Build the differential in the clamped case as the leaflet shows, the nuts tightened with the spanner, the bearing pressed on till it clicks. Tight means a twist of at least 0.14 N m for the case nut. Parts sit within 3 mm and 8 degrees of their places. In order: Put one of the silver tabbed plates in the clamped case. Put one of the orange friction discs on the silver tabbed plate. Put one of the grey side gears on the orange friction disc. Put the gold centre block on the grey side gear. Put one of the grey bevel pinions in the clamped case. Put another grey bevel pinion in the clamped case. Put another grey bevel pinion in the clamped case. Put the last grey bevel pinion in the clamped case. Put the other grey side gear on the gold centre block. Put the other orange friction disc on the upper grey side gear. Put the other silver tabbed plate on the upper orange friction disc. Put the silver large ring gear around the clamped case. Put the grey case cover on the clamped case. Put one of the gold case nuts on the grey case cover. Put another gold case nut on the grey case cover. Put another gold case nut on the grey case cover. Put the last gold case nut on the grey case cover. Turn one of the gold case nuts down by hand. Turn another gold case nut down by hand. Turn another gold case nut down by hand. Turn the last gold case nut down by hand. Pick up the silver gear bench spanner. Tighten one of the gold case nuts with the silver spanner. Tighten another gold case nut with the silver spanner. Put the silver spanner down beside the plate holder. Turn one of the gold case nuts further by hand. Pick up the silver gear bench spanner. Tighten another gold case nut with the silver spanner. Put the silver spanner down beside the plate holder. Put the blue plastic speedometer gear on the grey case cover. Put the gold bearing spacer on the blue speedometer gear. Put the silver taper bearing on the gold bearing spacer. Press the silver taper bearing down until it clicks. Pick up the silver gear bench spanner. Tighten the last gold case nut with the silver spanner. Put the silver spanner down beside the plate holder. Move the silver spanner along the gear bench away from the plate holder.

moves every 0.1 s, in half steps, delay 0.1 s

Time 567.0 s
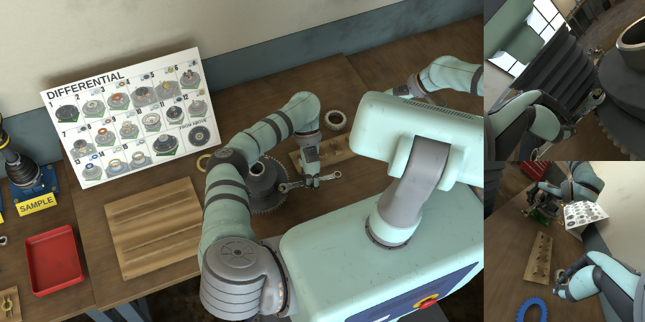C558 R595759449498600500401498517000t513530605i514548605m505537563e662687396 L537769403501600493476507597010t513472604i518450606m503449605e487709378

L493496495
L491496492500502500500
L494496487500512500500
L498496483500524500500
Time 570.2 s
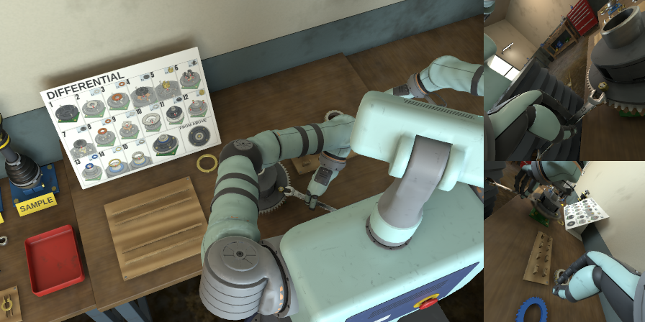C558 R595759448498600500401498517000t513530605i514548605m505537563e662687396 L540769390496600494545507589010t513472604i518450606m503449605e495705380

L513496521500468500500
L510496532501456499500
L505496539501450499500
L502496538500450500500
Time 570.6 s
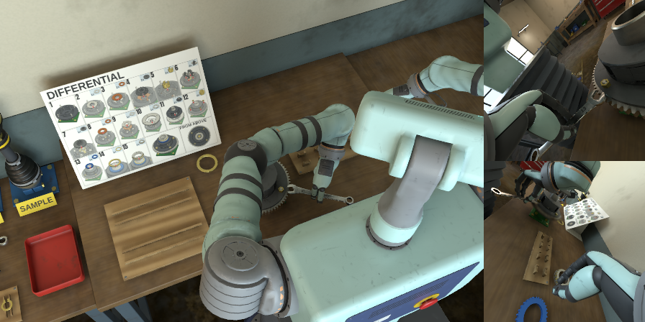C558 R595759449498600500401498517000t513530605i514548605m505537563e662687396 L543768397499600493516507598010t513472604i518450606m503449605e496705380

L495496537500450500500
L492496536501450499500
L488496535501450499500
L484498533501450501500
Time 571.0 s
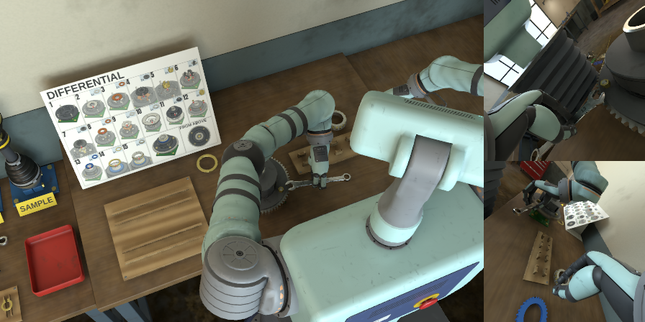C558 R595759449498600500401498517000t513530605i514548605m505537563e662687396 L542768405501600493478508597010t513472604i518450606m503449605e494705380

L483498529501456501500
L483496520501464499500
L487496509501476499500
L489496499
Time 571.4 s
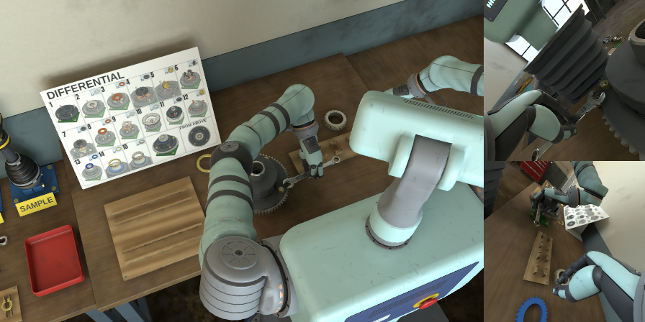C558 R595759449498600500401498517000t513530605i514548605m505537563e662687396 L539769410503600494452507588010t513472604i518450606m503449605e488706379

L495496497500498500500
hold
L499496496
hold
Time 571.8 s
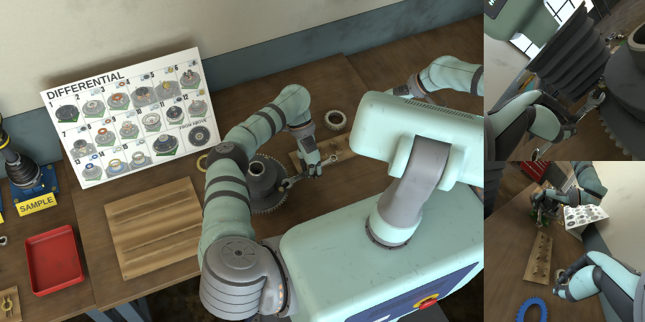C558 R595759449498600500401498517000t513530605i514548605m505537563e662687396 L538768410503600494451507587010t513472604i518450606m503449605e487706379

hold
hold
L497498497500498500500
L496498498499496501500
L495496497499496501500
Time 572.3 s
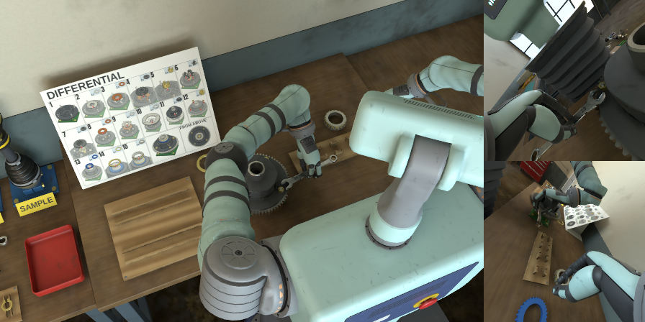C558 R595759449498600500401498517000t513530605i514548605m505537563e662687396 L538769410503600493450507587010t513472604i518450606m503449605e486706379

L495496497499496501500
L493498495499496501500
L492498494499496501500
L492498494499498501500
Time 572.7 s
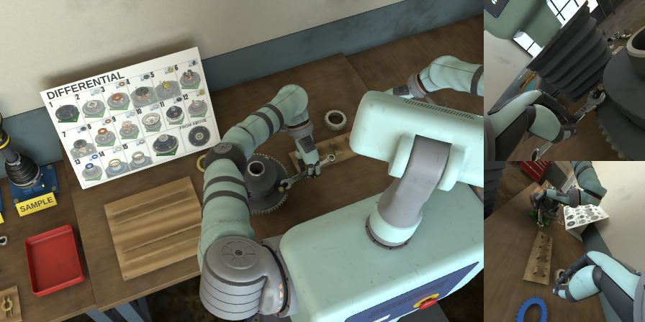C558 R595759449498600500401498517000t513530605i514548605m505537563e662687396 L537769410502600492448508585010t513472604i518450606m503449605e485707379

L492498491
L493496490
L495496491
hold
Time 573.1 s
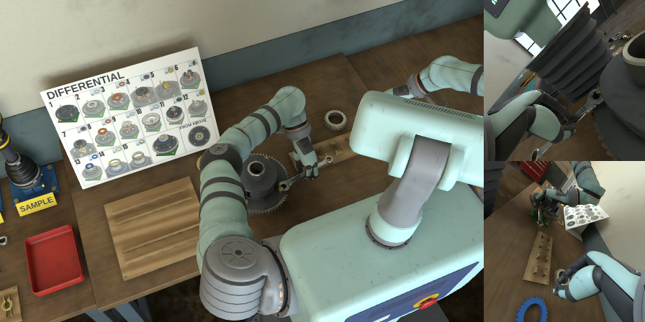C558 R595759449498600500401498517000t513530605i514548605m505537563e662687396 L535769409501600492447508585010t513472604i518450606m503449605e483707379

hold
hold
L496496496
L493496493
L492496491
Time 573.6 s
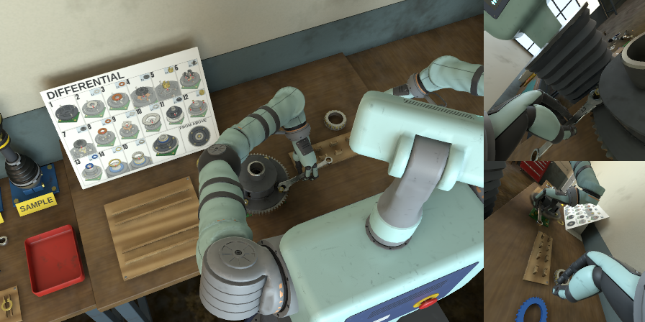C558 R595759449498600500401498517000t513530605i514548605m505537563e662687396 L535769408501600491447508585010t513472604i518450606m503449605e482707378

L493496493500502500500
L499496490500512500500
L505496485500522500500
L508496482500526500500
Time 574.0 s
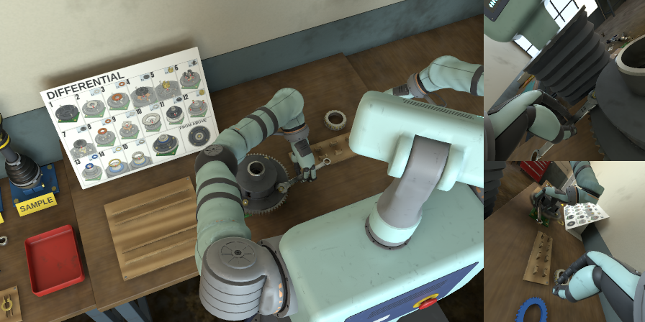C558 R594759449498600500401498517000t513530605i514548605m505537563e662687396 L534769407501600491452508588010t513472604i518450606m503449605e483707379

L507496481500528500500
L504496480500528500500
L504496480500528500500
L504496480500528500500
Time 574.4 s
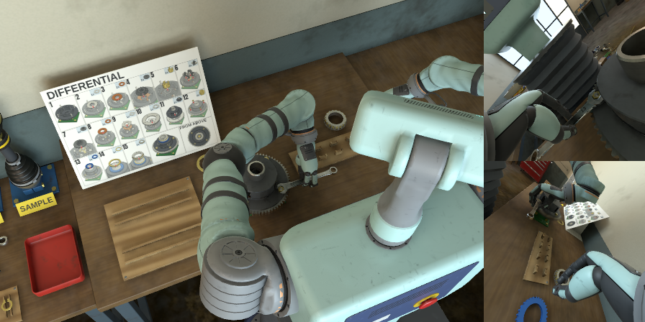C558 R595759449498600500401498517000t513530605i514548605m505537563e662687396 L536769404499600491472508596010t513472605i518450606m503449605e487706379

L502496482500526500500
L502496482500526500500
L501496480500528500500
L500496479500528500500
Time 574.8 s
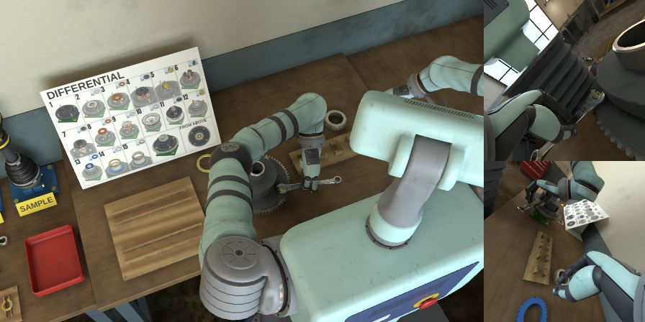C558 R595759449498600500401498517000t513530605i514548605m505537563e662687396 L537769400497600491492508599010t513472605i518450606m503449605e490706379

L498498480500526500500
L498498486500516500500
L499496493
hold
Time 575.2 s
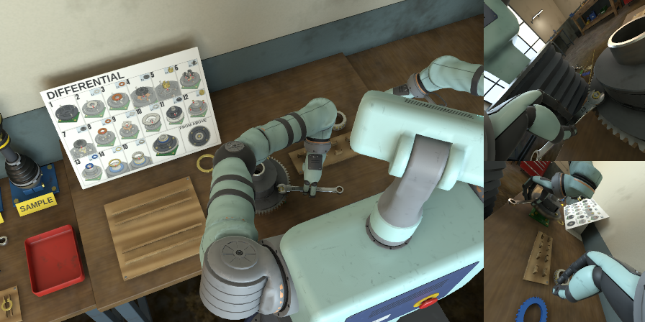C558 R595759449498600500401498517000t513530605i514548605m505537563e662687396 L537769398496600492507508599010t513472605i518450606m503450605e491706379

hold
L498498489500512500500
L497498481500524500500
L497496484500518500500
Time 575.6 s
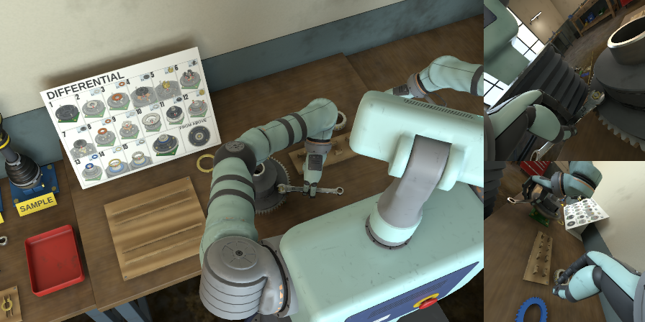C558 R595759449498600500401498517000t513530605i514548605m505537563e662687396 L537769396496600492513508599010t513473605i518450606m503450605e491706379

hold
L499496496500502500500
hold
L499496496501502499500
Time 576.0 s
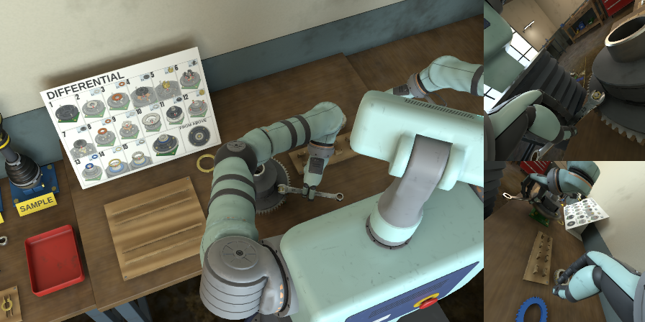C558 R595759449498600500401498517000t513530605i514548605m505537563e662687396 L537769395495600492519509598010t513473605i518451606m503450605e491706379

L496496490501512499500
L495498483500522500500
L498498486500516500500
L498496491
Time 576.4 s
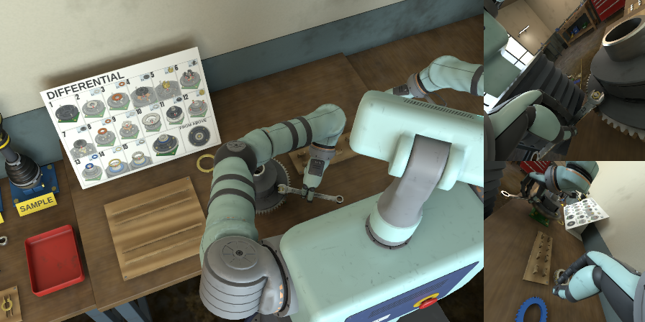C558 R595759449498600500401498517000t513530605i514548605m505537563e662687396 L536769394495600493529508595010t513473605i518451606m503450605e491706379

hold
hold
hold
L498496491500510500500
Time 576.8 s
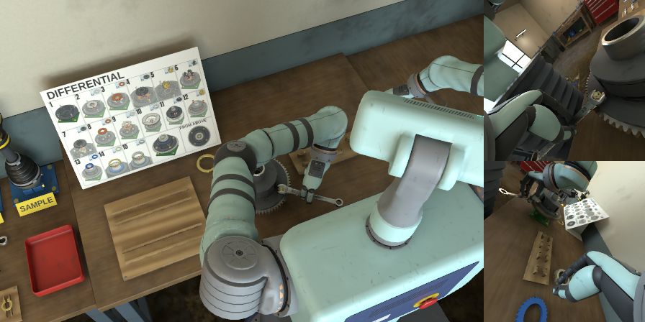C558 R595759449498600500401498517000t513530605i514548605m505537563e662687396 L536769394495600493530508595010t513473605i518451606m503450605e491706380

L495496488500516500500
L496496490500510500500
L499498493500504500500
L497498494
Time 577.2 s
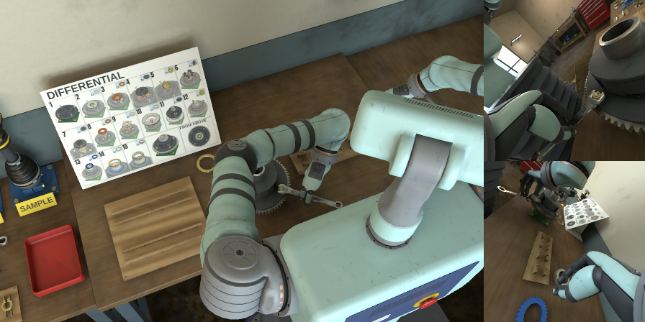C558 R595759449498600500401498517000t513530605i514548605m505537563e662687396 L536769392494600494537508593010t513473605i518451605m503450604e491705380

hold
hold
L500496500500496500500
L501496501500492500500
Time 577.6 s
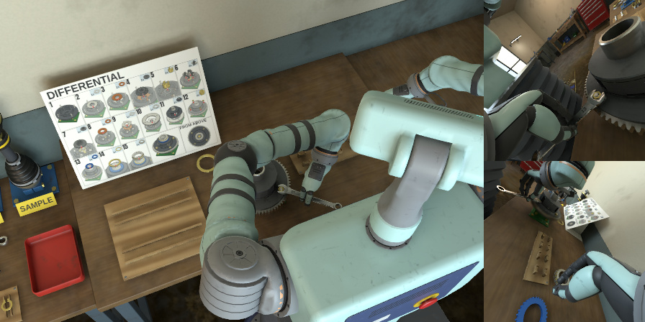C558 R595759449498600500401498517000t513530605i514548605m505537563e662687396 L536769392494600494537508593010t513473605i518451605m503450604e491705380

L500496503500490500500
L500496503500490500500
hold
hold
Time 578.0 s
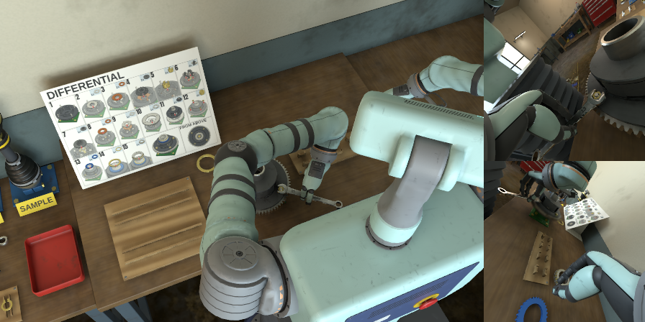C558 R595759448498600500401498517000t513530605i514548605m505537563e662687396 L536769393495600493531508595010t513473605i518450606m503450605e491705380

hold
L500498497501498501500
L501498499
L501496499501498499500
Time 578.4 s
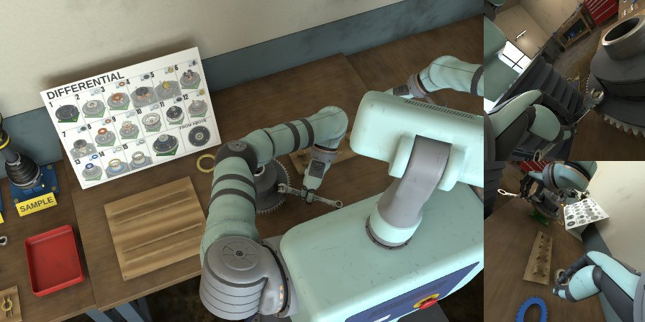C558 R595759449498600500401498517000t513530605i514548605m505537563e662687396 L536769393494600493530508595010t513472605i518450606m503449605e492705380

L503496497
L504496499
L504496499
hold
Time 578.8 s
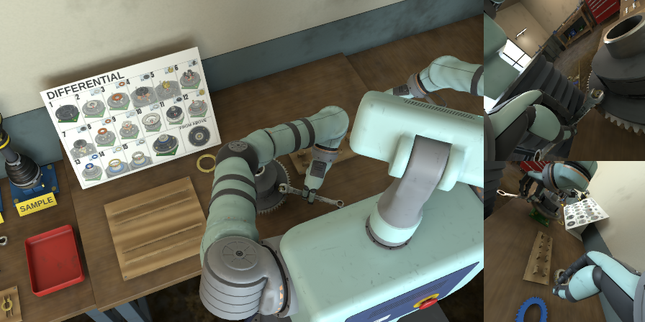C558 R595759449498600500401498517000t513530605i514548605m505537563e662687396 L537769394495600494529508595010t513472605i518450606m503449605e492706380

L500498497
hold
hold
hold
hold
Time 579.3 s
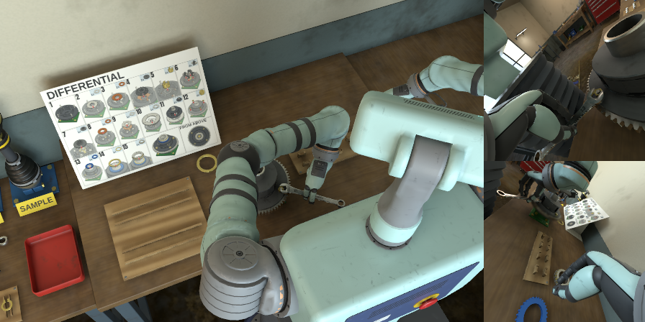C558 R595759449498600500401498517000t513530605i514548605m505537563e662687396 L538769394495600494529508595010t513472605i518450606m503449605e493706379

L502494496
L504494496
L507492496
L509492498
L509488498
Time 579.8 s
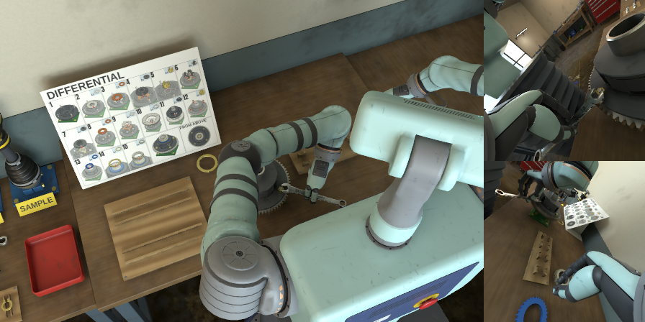C558 R595759449498600500401498517000t513530605i514548605m505537563e662687396 L539768394495600494529508595010t513472605i518450606m503449605e494705380

L509486498500498500500
L506488500499494499500
L503490503499490499500
L498490504500486497500
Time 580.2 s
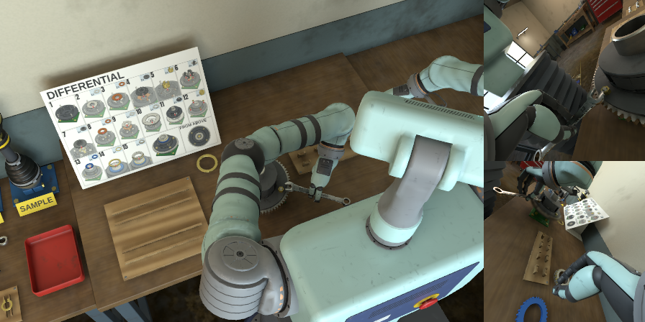C558 R595759449498600500401498517000t513530605i514548605m505537563e662687396 L541766394495600493526508596010t513472605i518450606m503449605e495704380

L497490505500486497500
L498490507500486497500
L500490506500484497500
L498492504500484497500
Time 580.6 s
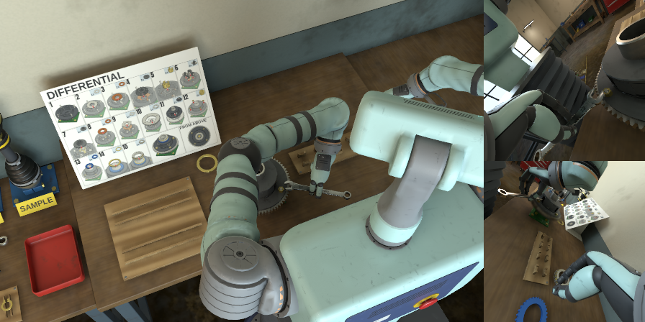C558 R595759449498600500401498517000t513530605i514548605m505537563e662687396 L541764396498600492516508598010t513472605i518450606m503449605e492704380

L497492505501484499500e493492504
L498490507501484499500e494490505
L500490506500486497500
L500490506500486497500
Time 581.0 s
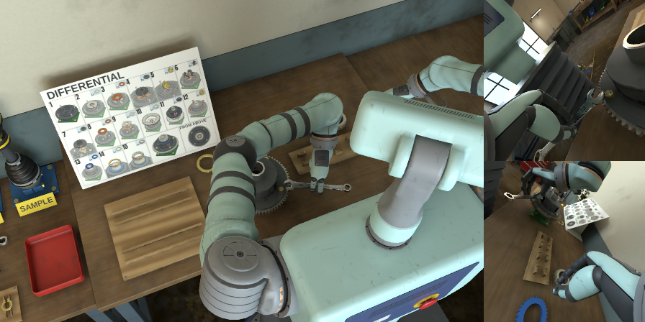C558 R595759448498600500401498517000t513530605i514548605m505537563e662687396 L541763398500600493504507600010t513472605i518450606m503449605e490702381

L498490507500484497500
L497492505500484497500
L498492504500488497500
L499492501499490499500
